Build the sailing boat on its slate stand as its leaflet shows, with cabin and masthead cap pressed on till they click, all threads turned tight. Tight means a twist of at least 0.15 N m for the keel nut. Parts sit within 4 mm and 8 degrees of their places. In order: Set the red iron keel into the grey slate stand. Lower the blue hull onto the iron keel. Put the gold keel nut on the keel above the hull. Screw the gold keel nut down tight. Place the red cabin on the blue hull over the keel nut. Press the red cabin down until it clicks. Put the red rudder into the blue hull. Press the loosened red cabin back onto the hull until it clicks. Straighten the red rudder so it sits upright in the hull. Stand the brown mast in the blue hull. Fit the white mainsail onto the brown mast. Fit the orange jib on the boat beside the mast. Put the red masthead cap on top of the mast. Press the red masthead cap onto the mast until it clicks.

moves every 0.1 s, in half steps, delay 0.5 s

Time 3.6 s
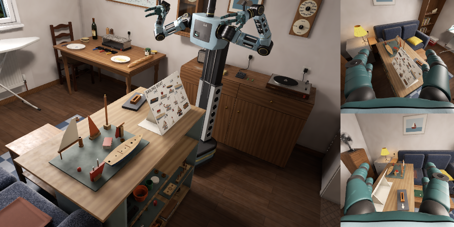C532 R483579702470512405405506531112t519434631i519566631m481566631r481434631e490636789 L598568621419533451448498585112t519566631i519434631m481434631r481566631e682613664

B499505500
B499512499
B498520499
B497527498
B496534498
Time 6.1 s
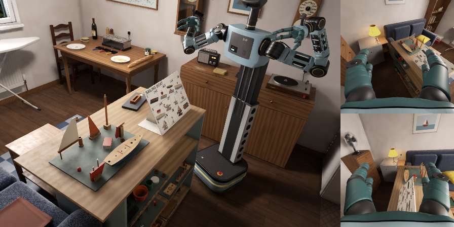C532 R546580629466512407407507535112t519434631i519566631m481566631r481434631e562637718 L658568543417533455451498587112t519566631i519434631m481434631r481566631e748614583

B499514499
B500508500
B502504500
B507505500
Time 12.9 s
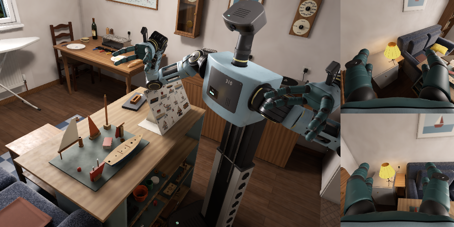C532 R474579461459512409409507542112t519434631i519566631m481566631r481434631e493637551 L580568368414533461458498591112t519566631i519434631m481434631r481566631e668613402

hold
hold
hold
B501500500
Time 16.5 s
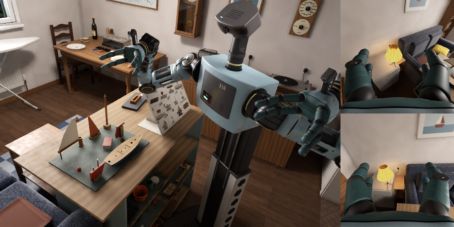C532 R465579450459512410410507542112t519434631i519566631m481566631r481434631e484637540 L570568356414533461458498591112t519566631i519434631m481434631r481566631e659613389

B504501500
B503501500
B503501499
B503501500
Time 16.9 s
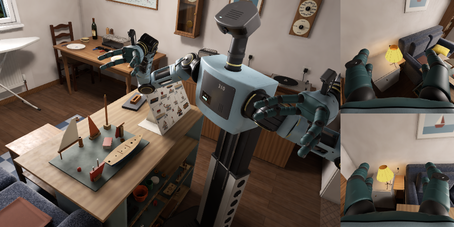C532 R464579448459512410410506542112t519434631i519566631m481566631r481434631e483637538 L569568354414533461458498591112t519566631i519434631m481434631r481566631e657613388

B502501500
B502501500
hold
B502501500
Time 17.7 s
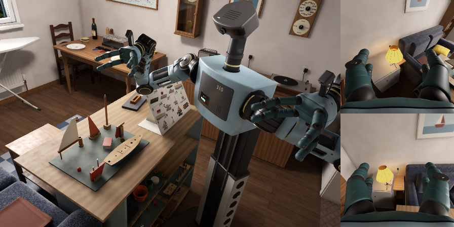C532 R462579446459512410410506542112t519434631i519566631m481566631r481434631e482637536 L567568352414533461459498591112t519566631i519434631m481434631r481566631e656613386

hold
B503501500
B504502500
B506503500
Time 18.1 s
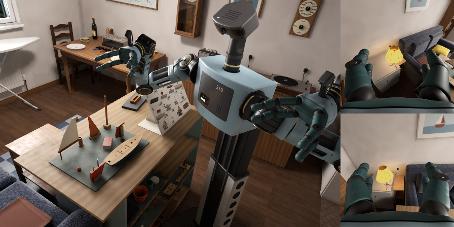C532 R462579446459512410410507542112t519434631i519566631m481566631r481434631e481637536 L567568352414533461459498591112t519566631i519434631m481434631r481566631e655613385

B507503499
B508504499
B509504499
B509504500
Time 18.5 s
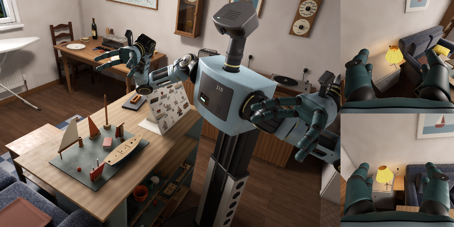C532 R461579446459512410410507542112t519434631i519566631m481566631r481434631e481637535 L567568352414533461459498591112t519566631i519434631m481434631r481566631e655613384

B509504500
B509504500
B510504499
B510504499
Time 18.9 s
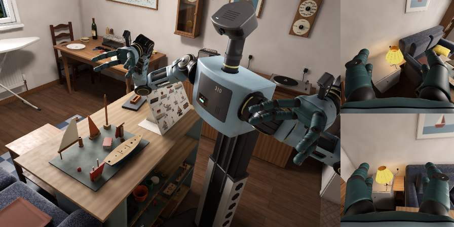C532 R459579443458512410410507543112t519434631i519566631m481566631r481434631e479637532 L564568348414533462459498591112t519566631i519434631m481434631r481566631e652613381

B509504499
B508503500
B506503500
B505502500
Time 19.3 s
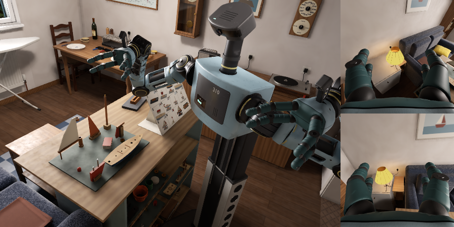C532 R457579439458512410410506543112t519434631i519566631m481566631r481434631e476637529 L562568345414533462459498591112t519566631i519434631m481434631r481566631e650613378

B504502499
hold
hold
B501500500
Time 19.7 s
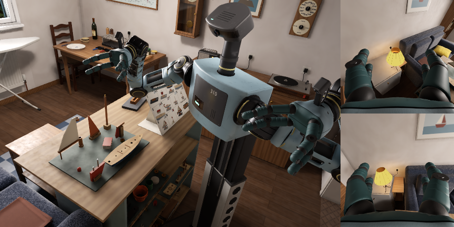C532 R454579436458512410410507543112t519434631i519566631m481566631r481434631e474637526 L559568342414533462459498591112t519566631i519434631m481434631r481566631e647613375

B502501500
B504502500
B505502500
B506502500
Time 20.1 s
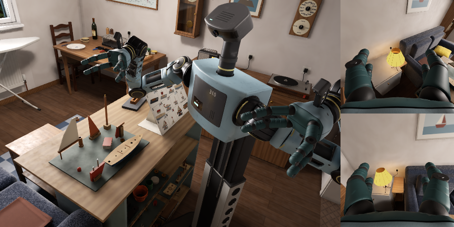C532 R453579435458512410410506543112t519434631i519566631m481566631r481434631e474637525 L558568341413533462459498591112t519566631i519434631m481434631r481566631e647613374

B507503500
B508504499
B509504499
B509504499
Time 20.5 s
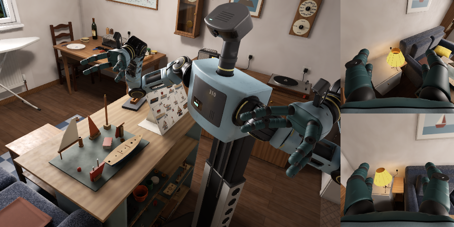C532 R453579435458512410410506543112t519434631i519566631m481566631r481434631e473637524 L557568340413533462459498591112t519566631i519434631m481434631r481566631e646613373

B510504500
B510504500
B510504500
B509504499
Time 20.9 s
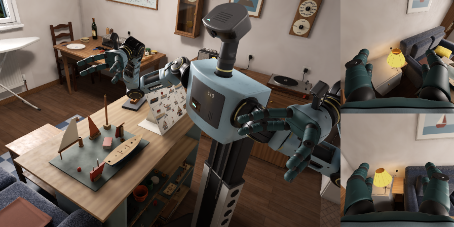C532 R450579432458512410410507543112t519434631i519566631m481566631r481434631e471637522 L555568337413533462459498591112t519566631i519434631m481434631r481566631e643613370

B509504499
B508504499
B508503500
B506503500
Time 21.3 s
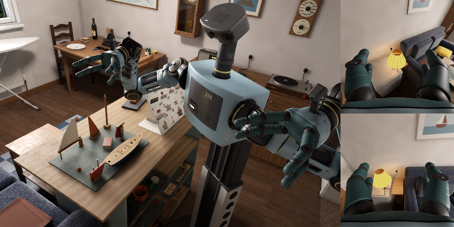C532 R448579429458512410410506543112t519434631i519566631m481566631r481434631e468637518 L552568334413533462459498591112t519566631i519434631m481434631r481566631e641613366

B505502500
B504502500
hold
hold
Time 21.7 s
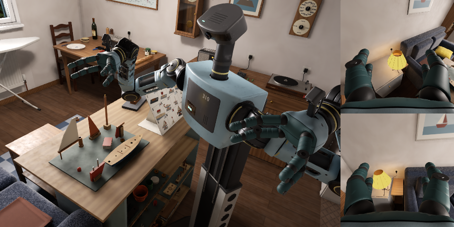C532 R445579426458512410410507543112t519434631i519566631m481566631r481434631e466637515 L549568331413533462460498591112t519566631i519434631m481434631r481566631e638613363

hold
hold
R493510502503510499500t500512500i500488500m500488500r500512500
R482526497506522496500
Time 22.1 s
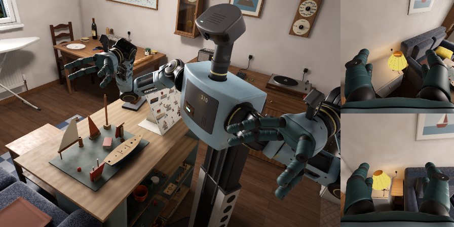C532 R444579424458512410410507543112t519434631i519566631m481566631r481434631e465637514 L548568329413533462459498591112t519566631i519434631m481434631r481566631e637613361

R471546493511538493500t500511500i500489500m500489500r500511500
R463562490516552491500t500510499i500490499m500490499r500510499
R460572491518560487500t500511500i500490500m500490500r500510500
R462576494518566486500t500511500i500489500m500489500r500511500e481482454
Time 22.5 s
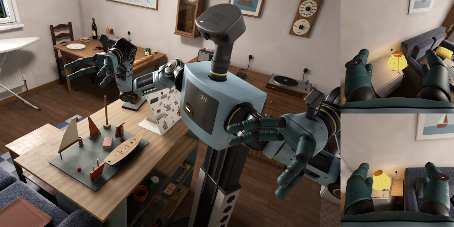C532 R444579424458512410410506543112t519435631i519565631m481565631r481435631e465637514 L548568329413533462459498591112t519566631i519434631m481434631r481566631e637613361

R463578495517568483500t500512500i500489500m500489500r500511500e470458461
R467578496515568482500t500511500i500489500m500489500r500511500e458422476
R468580501512568481500t500512500i500489500m500489500r500511500e454398480
R466580504510570480500t500505500i500489500m500489500r500511500e459398467
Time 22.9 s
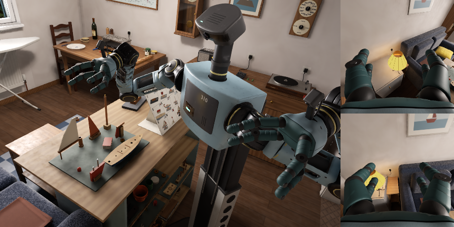C532 R438587423440520422422506562083t519451631i519550631m481550631r481450631e463636511 L548568329413533462459498591112t519566631i519434631m481434631r481566631e637613361

R467580507508570478500t500505500i500495500m500495500r500505500e471422446
R473580505507568477500i500495500m500495500r500505500e482442435
R480582503505566474500t500508499i500489498m500489498r500511498e484410436
R483582506503566475500t500501499i500498499m500498499r500502499e487386444
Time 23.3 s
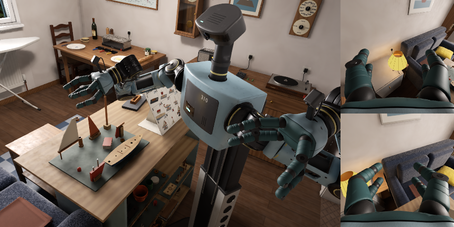C532 R432600421419533451450505587057t519465631i519538631m481538631r481462631e458626506 L548568329413533462459498591112t519566631i519434631m481434631r481566631e637613361

R481580512500568477500t500499500e494380442 Le504498506
R480580518498570476500e504408438
R482582519494570476500e510446433
R485580518492570476500e513472437
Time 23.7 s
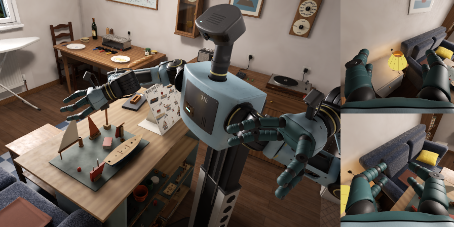C532 R426614422411544487488505599042t519472631i519530632m481530632r481470632e454614497 L548568329413533462459498591112t519566631i519434631m481434631r481566631e637613361

R487584517490568477500i500500501m500500501e514494441
R491584518487568478500e513506447
R494586521486568480500e514508452
R496584522484568481500e514510458
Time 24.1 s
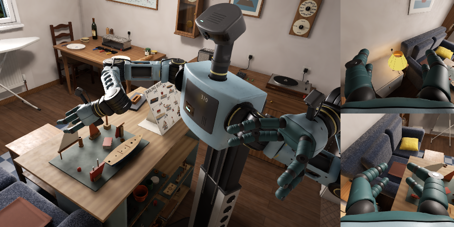C532 R423628424419556520526504596040t519472631i519528631m481528631r481472631e453598487 L548568329413533462459498591112t519566631i519434631m481434631r481566631e638613362

R499586525482566485500e512512464
R501586526480566486500e510518474
R502588529479568488500e506520483
R506588530476568489500e503526493
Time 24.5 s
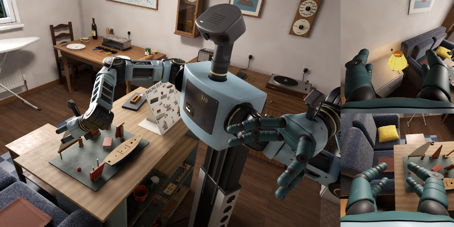C532 R421642427440566545562503578040t519472631i519528631m481528631r481472631e456597478 L548568328413533462459498591112t519566631i519434631m481434631r481566631e637613362

R507588533476568491500e499538504
R513590535477568493500
R516590538476568495500
R519594541475568499500
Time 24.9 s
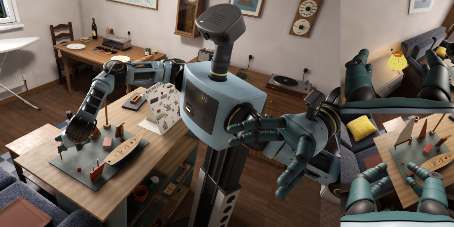C532 R421657431467576556587502549040t519472631i519528631m481528631r481472631e457600473 L548568329413533462459498591112t519566631i519434631m481434631r481566631e637613362

R522596545476568502500
R527600547475568503500
R531600548477564504500
R534596547479556505500
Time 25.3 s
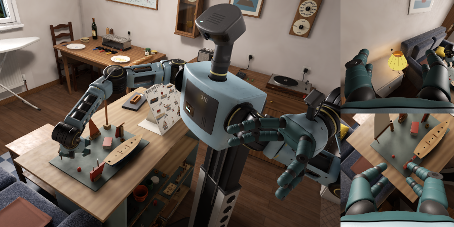C532 R423672435493584554599501512040t519472631i519528631m481528631r481472631e457606475 L548568329413533462459498591112t519566631i519434631m481434631r481566631e638613362

R528580540486542503500
R522562532490528503500
R514536520495516502500
hold
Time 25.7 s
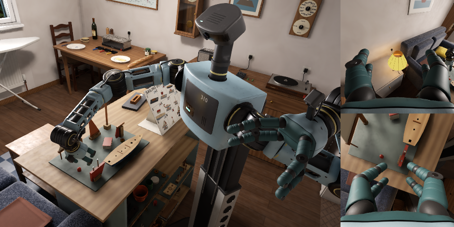C532 R427688442511590541596501473040t519472631i519528631m481528631r481472631e455614485 L548568329413533462460498591112t519566631i519434631m481434631r481566631e638613362

hold
R501502503
hold
hold
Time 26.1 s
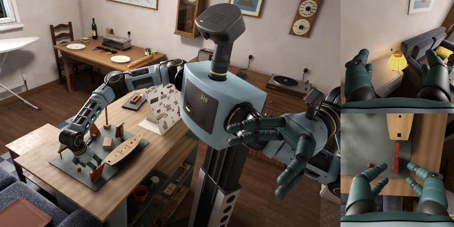C532 R432701448517594531587500451040t519472631i519528631m481528631r481472631e455619493 L548568329413533462460498591112t519566631i519434631m481434631r481566631e638613362

R501512509
R503526516t500505500i500494500m500494500r500504501
R503538520
R503542520t500505500i500494500m500494500r500504501
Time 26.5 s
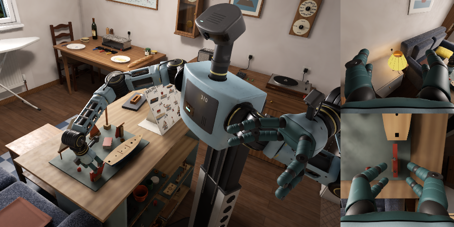C532 R432703448517594530586500450040t519472631i519528631m481528631r481472631e455619494 L548568329413533462459498591112t519566631i519434631m481434631r481566631e638613362

R506542519t500504500i500495500m500495500r500505500
R509540516i500495499m500495499r500505499
R508538514t500510497i500485495m500485495r500516495
R508534514t500501500i500499500m500499500r500502500
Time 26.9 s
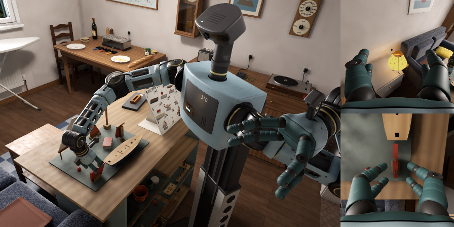C532 R432705449517594530586500450035t519475631i519526632m481526632r481473631e455621494 L548568329413533462459498591112t519566631i519434631m481434631r481566631e638613362

R505524510i500503501m500503501
hold
hold
Rt500505500i500495500m500495500r500504500
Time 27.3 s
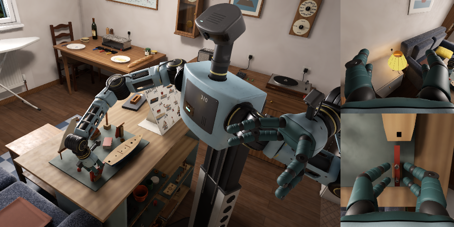C532 R433712452517594530586500450024t519480631i519519631m481519631r481479631e457624494 L548568329413533462459498591112t519566631i519434631m481434631r481566631e638613362

Rt500505500i500495500m500495500r500505500
Rt500505500i500495500m500495500r500505500
Rt500505500i500495500m500495500r500505500
Rt500505500i500495500m500495500r500505500
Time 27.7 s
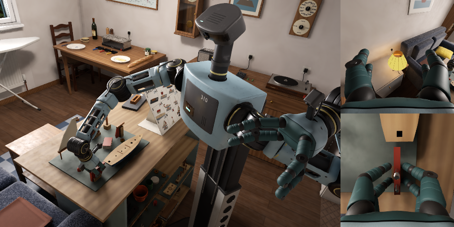C532 R434716453517594530586500450022t519480631i519519631m481519631r481481631e457625494 L548568329413533462459498591112t519566631i519434631m481434631r481566631e638613362

Rt500505500i500495500m500495500r500505500
Rt500504499i500494498m500494498r500505498
Rt500512494i500481491m500481491r500518491
Rt500520489i500470482m500470482r500529483
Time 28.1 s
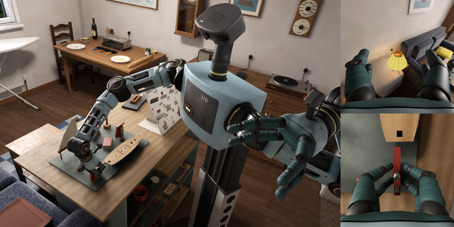C532 R434716453517594530586500450012t519486631i519514631m481514631r481485631e457625494 L548568329413533462459498591112t519566631i519434631m481434631r481566631e638613362

Rt500522487i500467478m500467478r500532479
R502496501t500521488m500468479r500531480
R502490501
R502482501
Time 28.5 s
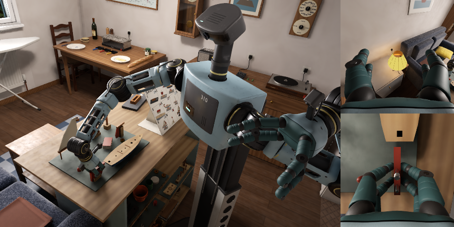C532 R433716453517594530586500450008t519488632i519512632m481512632r481488631e457625494 L548568329413533462459498591112t519566631i519434631m481434631r481566631e638613362

R501476503
R501472503
R501464503
R502454501
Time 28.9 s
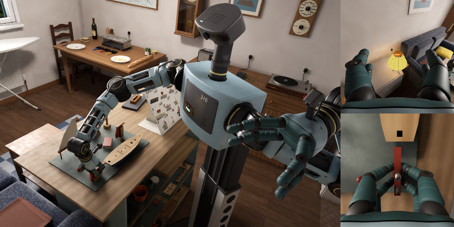C532 R434716453517594530586500450005t519490630i519511631m481511631r481489630e457625494 L548568329413533462459498591112t519566631i519434631m481434631r481566631e638613362

R502450501
R502454501
R501468503
hold
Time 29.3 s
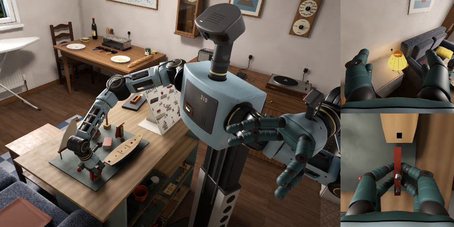C532 R434713453517594530586500450005t519490630i519511631m481511631r481489630e456623496 L548568329413533462459498591112t519566631i519434631m481434631r481566631e638613362

hold
hold
hold
hold
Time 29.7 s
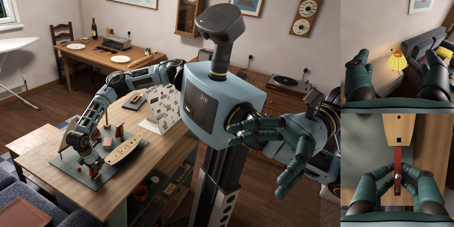C532 R433706453517594530586500450005t519490630i519511631m481511631r481489630e455620499 L548568329413533462459498591112t519566631i519434631m481434631r481566631e638613362

hold
R504496501
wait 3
R511496489
R519496471
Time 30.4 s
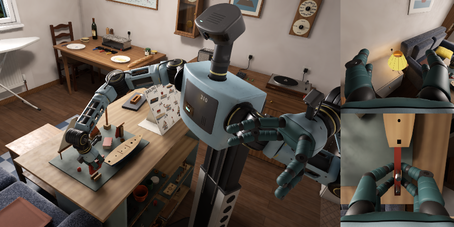C532 R434705453517594530586500450005t519490630i519511631m481511631r481489630e455620499 L548568329413533462459498591112t519566631i519434631m481434631r481566631e638613362

R534496444
R543496426
R551498415
R551498415
R544498429
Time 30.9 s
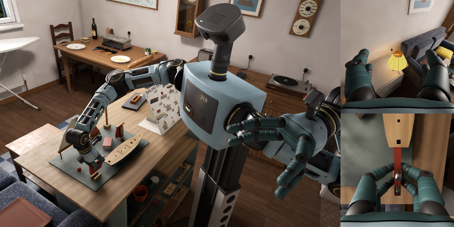C532 R434705453517594530586500450005t519490630i519511631m481511631r481489630e455620498 L548568329413533462459498591112t519566631i519434631m481434631r481566631e638613362

R532496448
R519496471
hold
hold
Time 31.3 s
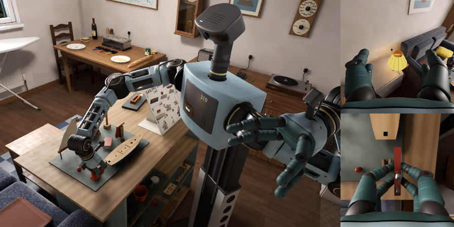C532 R441705441517594530586500450005t519490630i519511631m481511631r481489630e456622488 L548568329413533462459498591112t519566631i519434631m481434631r481566631e638613362

hold
hold
hold
B498499500
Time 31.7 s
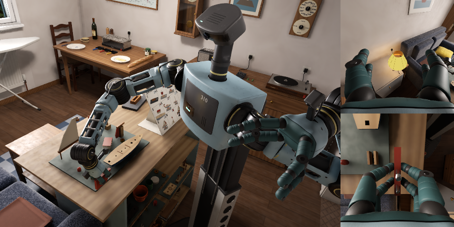C532 R446705432517594530586500450005t519490630i519511631m481511631r481489630e458623483 L548568328413533462459498591112t519566631i519434631m481434631r481566631e638613362

B491495500
B481489500
Rt500520489i500467478m500468479 B471484500
B462479500
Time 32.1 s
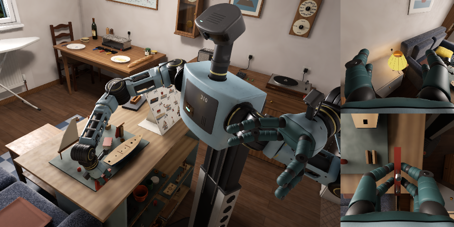C532 R446705432517594530586500450005t519490630i519511631m481511631r481489630e458623483 L548568329413533462459498591112t519566631i519434631m481434631r481566631e638613362

B453474500
B447470501
B443468501
B441467501
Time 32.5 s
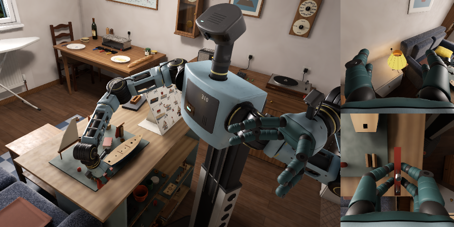C532 R450705437518594530586500450005t519490630i519511631m481511631r481489630e462622490 L551569334413533463459497591112t519566631i519434631m481434631r481566631e642613369

B440467500
B441467500
B444469500
B449471501
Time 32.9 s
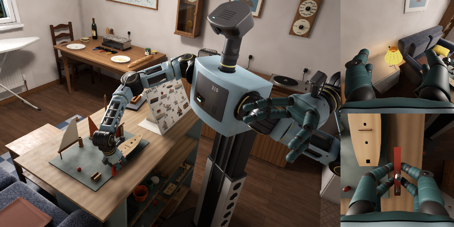C532 R463705459517594530587500450005t519490630i519511631m481511631r481489630e474622510 L566568357413533462459498591112t519566631i519434631m481434631r481566631e655613390

B455475501
B463479500
B472485500
B482490500
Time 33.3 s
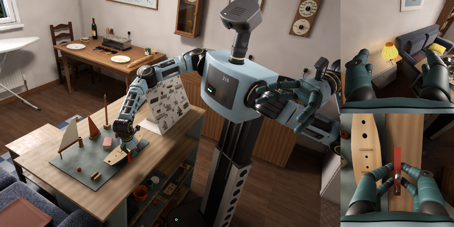C532 R478705483517594530587500450005t519490630i519511631m481511631r481489630e489623534 L580568381413533462459498591112t519566631i519434631m481434631r481566631e669613414

B492496500
hold
hold
R496476500 B500500500
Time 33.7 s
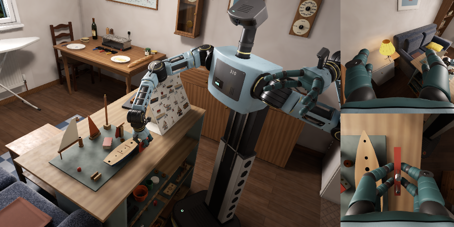C532 R488704500517594530587500450005t519490630i519511631m481511631r481489630e499623550 L591568397413532462459498591112t519566631i519434631m481434631r481566631e679613430

R492450514
R477424538500498500500
R458414561
R439420582500496500500
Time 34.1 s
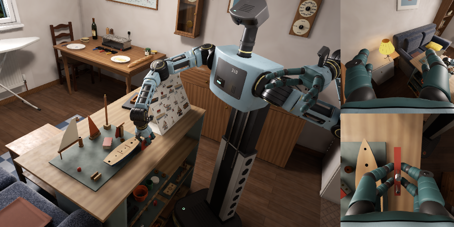C532 R489705501517594530587500450005t519490630i519511631m481511631r481489630e500623551 L591568398414533462459498591112t519566631i519434631m481434631r481566631e680613432

R429432597499494497500
R426450611501494498500
R431462621501494498500
R437472628500494500500
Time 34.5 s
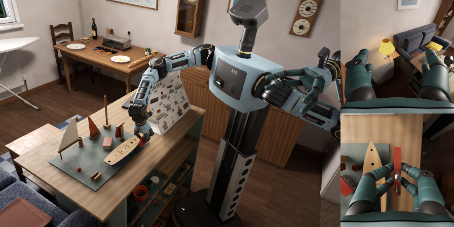C532 R485695505517594530587500451005t519490630i519511631m481511631r481489630e498618557 L592568398413533462459498591112t519566631i519434631m481434631r481566631e680613432

R444480633500494500500
R447486636500492500500
R452492638
R457498638501494498500
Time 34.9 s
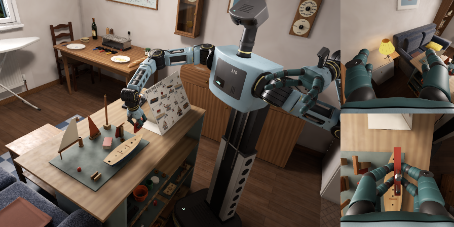C532 R473686521517594530588499453005t519490630i519511631m481511631r481489630e496612571 L591568398413533462459498591112t519566631i519434631m481434631r481566631e680613432

R462502640501494498500
R467504639500492500500
R472506641502492501500
R479508642502494501500
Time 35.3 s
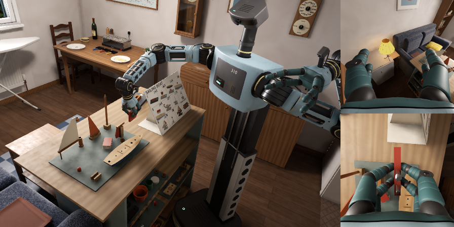C532 R464684543516594530590499457005t519490630i519511631m481511631r481489630e498609586 L591568398413533462459498591112t519566631i519434631m481434631r481566631e680613432

R482512643502494501500
R487514643500494500500
R489516643500494500500
R493516643500494500500
